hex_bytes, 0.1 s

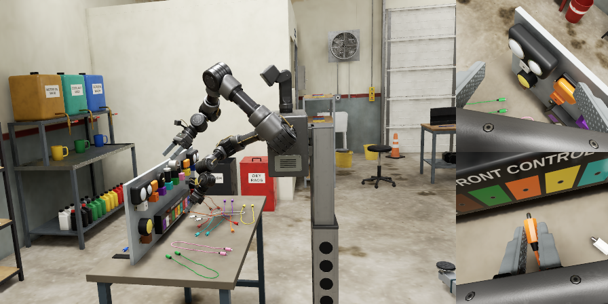R -261 684 2110, -58 81 11, 19 0 98, 15. L -290 319 1808, -69 65 -33, -42 0 91, 110. Base. Camera 1584, -1 17 98, 100 5 0

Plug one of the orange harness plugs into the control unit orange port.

82E802825800800800EE7800800800800800800000800800800
